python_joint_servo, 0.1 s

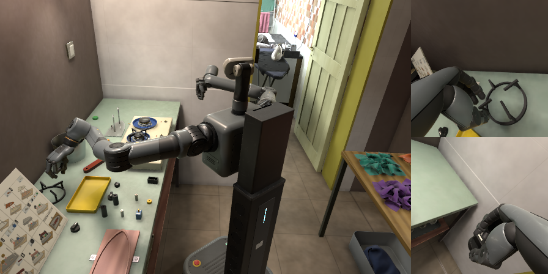R joints 57 66 -46 101 52 -78 59, 678 -286 1014, 3 0 -100, 97 -26 3, 25, tips 16 25 124, 25 66 125, 6 67 124, -14 43 56. L joints 17 91 -28 94 52 -96 113, 467 658 936, -3 9 -100, 22 -97 -9, 22, tips 17 -28 123, 25 -66 125, 6 -66 124, -13 -40 66. Torso joints 601. Base. Camera -755 842 1762, 67 -55 -50, -62 -79 4
right.servo_j([0.991, 1.160, -0.803, 1.764, 0.907, -1.363, 1.036])
right.gripper.move(0.025)
right.move_thumb(0.016, 0.025, 0.124)
right.move_index(0.025, 0.066, 0.125)
right.move_middle(0.006, 0.067, 0.124)
right.move_ring(-0.014, 0.043, 0.056)
left.servo_j([0.299, 1.590, -0.480, 1.639, 0.907, -1.669, 1.968])
left.gripper.move(0.022)
left.move_thumb(0.017, -0.028, 0.123)
left.move_index(0.025, -0.066, 0.125)
left.move_middle(0.006, -0.066, 0.124)
left.move_ring(-0.013, -0.040, 0.066)
torso.move(0.601)
base.move(0.000, 0.000, 0.000)

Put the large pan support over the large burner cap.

right.servo_j([0.989, 1.158, -0.805, 1.762, 0.904, -1.359, 1.037])
right.gripper.move(0.010)
right.move_thumb(0.020, 0.052, 0.115)
right.move_index(0.024, 0.053, 0.121)
right.move_middle(0.006, 0.054, 0.119)
right.move_ring(-0.013, 0.043, 0.056)
left.servo_j([0.255, 1.588, -0.480, 1.543, 0.889, -1.569, 1.911])
left.move_thumb(0.017, -0.027, 0.124)
left.move_middle(0.006, -0.066, 0.125)
torso.move(0.602)
